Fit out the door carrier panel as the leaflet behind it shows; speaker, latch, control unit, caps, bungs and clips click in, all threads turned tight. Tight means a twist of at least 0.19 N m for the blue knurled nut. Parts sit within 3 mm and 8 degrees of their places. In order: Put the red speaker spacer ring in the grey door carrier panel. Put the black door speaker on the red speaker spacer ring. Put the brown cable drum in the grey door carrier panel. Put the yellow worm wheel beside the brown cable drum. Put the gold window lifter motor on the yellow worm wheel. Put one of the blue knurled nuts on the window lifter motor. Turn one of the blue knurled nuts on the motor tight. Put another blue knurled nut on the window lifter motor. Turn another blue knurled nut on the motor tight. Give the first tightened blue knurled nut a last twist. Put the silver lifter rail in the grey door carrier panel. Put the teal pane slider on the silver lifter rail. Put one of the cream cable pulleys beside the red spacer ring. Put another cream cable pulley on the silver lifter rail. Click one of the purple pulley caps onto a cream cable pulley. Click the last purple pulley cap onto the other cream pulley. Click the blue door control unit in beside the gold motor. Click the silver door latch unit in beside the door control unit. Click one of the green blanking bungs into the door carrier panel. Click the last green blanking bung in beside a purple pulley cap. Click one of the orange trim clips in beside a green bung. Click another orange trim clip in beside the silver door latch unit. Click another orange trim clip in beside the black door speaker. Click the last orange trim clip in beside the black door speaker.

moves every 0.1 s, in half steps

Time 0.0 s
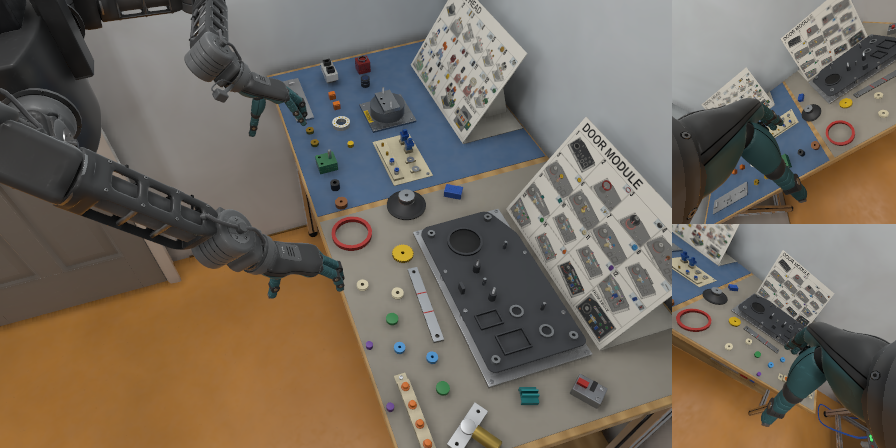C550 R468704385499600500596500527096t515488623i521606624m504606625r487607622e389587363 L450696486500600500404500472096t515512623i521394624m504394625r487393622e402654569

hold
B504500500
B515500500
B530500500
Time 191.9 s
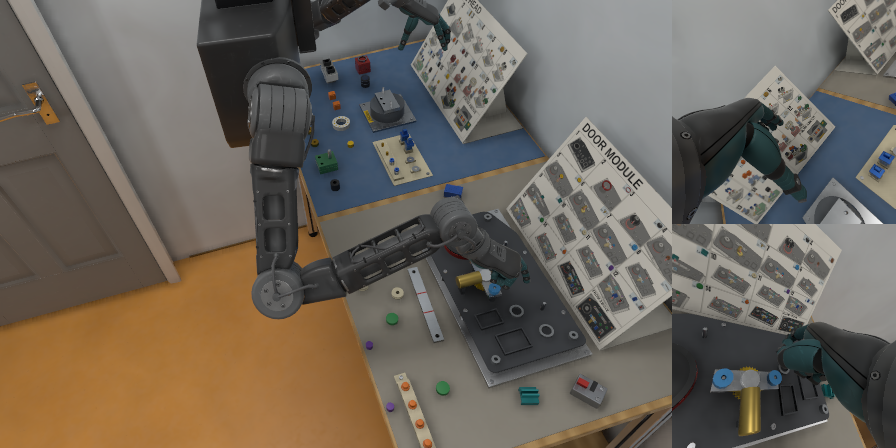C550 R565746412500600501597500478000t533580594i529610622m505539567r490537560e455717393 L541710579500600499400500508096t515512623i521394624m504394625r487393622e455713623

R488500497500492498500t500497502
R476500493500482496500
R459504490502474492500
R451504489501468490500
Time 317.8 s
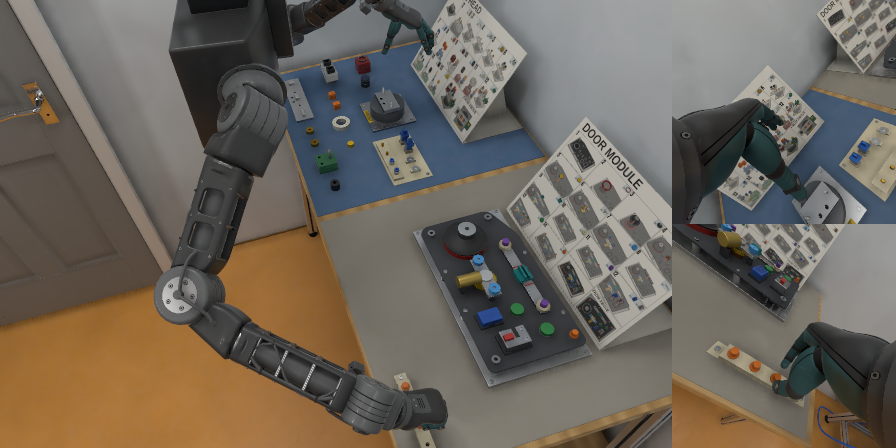C550 R520764345500600501596500528011t515528624i515565625m506543574r490540566e421695376 L530710575500600499400500509096t515512623i521394624m504394625r487393622e444713620

R500520500t500505500
R500512500t500505500i500495500
Rt500504500i500496500
Rt500504500i500495500
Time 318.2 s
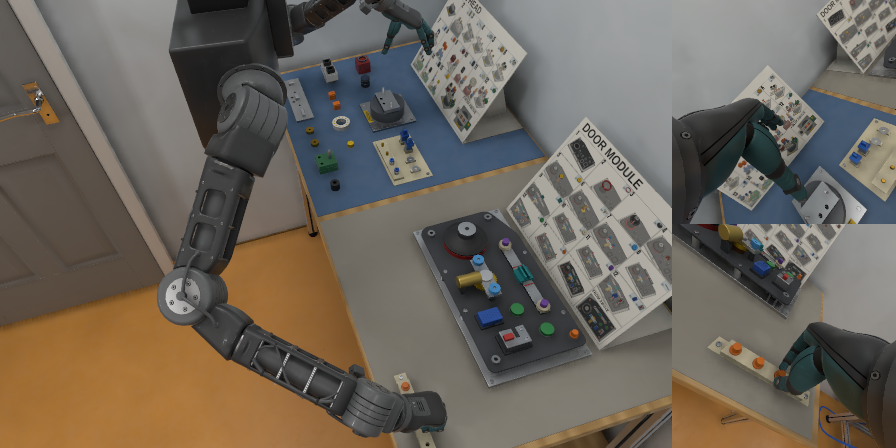C550 R520767345500600501596500528003t515534625i516560626m506543574r490540566e422696376 L530710575500600499400500509096t515512623i521394624m504394625r487393622e444713620

Rt500501499i500499499
Rt500506498i501494498m500500499r500500499
Rt501511496i502490496m500500497r500500497
R500496500t501513496i502488496
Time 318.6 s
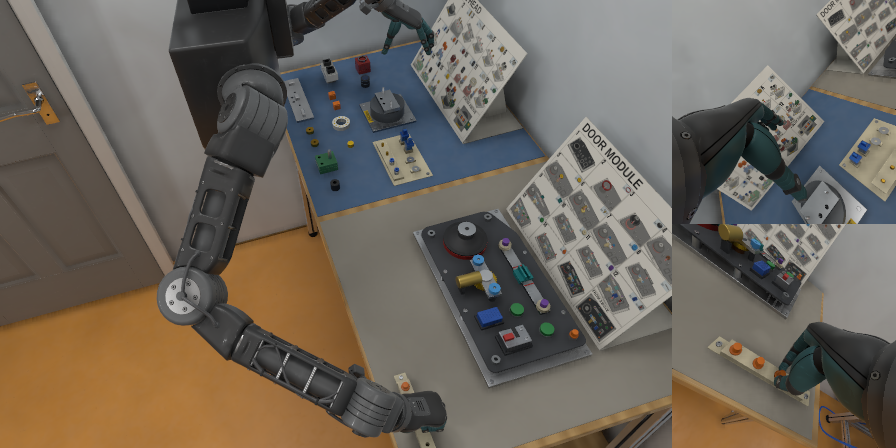C550 R520767345500600501596500528001t515535624i516558625m506544573r490540565e422696376 L530710575500600499400500509096t515512623i521394624m504394625r487393622e444713620

R502476500m500500497r500500497
R502454502m500500497r500500497
R510436507500502500500m500500497
R519434515500504500500m500500497r500500497
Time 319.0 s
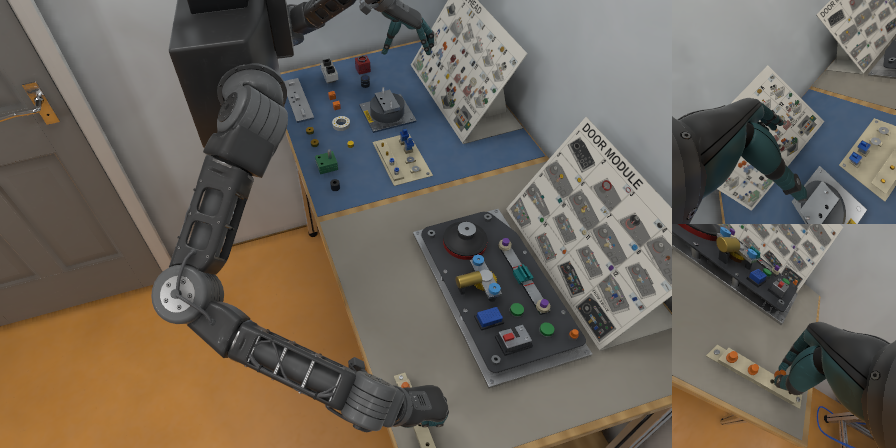C550 R520760346500600501596500528000t515536624i516558625m506544570r490540561e420693375 L530710575500600499400500509096t515512623i521394624m504394625r487393622e444713620

R536452526500508500500e508504500
R550476535500512500500m500500497r500501497e518514501
R571496550500518498500
R584504561500520498500
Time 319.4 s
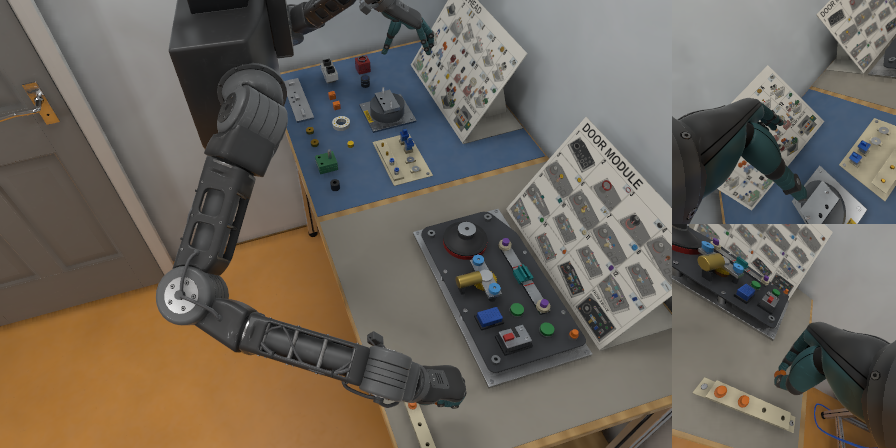C550 R530752353500600501598500519000t515536624i516558625m506544566r490541558e423694375 L530710575500600499400500509096t515512623i521394624m504394625r487393622e444713620

R592504567500522498500m500500497r500501498
R594504569500524498500
R592506567500524498500
R588506563500522498500t502512496m500501499r500501499
